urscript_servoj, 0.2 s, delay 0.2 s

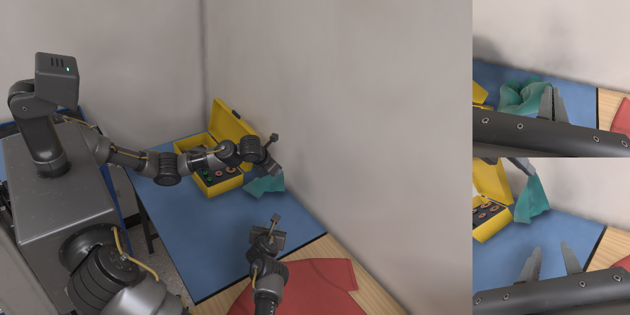R joints 42 40 -61 105 -23 -29 61, 603 -116 125, 65 58 -50, 69 -73 5, 35. L joints 48 -5 -31 73 -4 -83 35, 744 51 194, 64 -1 -76, -1 -100 0, 1. Torso joints 756. Base. Camera 88 -672 1072, 41 64 -65, 85 -52 3
servoj([0.7333, 0.6951, -1.0662, 1.8413, -0.3944, -0.5021, 1.0612]) # right
rq_move(174) # right
servoj([0.8427, -0.0825, -0.5356, 1.2812, -0.0698, -1.4406, 0.6074]) # left
rq_move(252) # left
set_torso([0.756])
set_base([0.000, 0.000, 0.0000])

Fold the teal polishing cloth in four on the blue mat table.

servoj([0.6648, 0.6649, -1.0889, 1.7468, -0.2905, -0.4397, 0.9469]) # right
servoj([0.8441, -0.0833, -0.5335, 1.2801, -0.0756, -1.4405, 0.6109]) # left
rq_move(255) # left
set_torso([0.800])
set_base([0.000, 0.000, 0.0001])
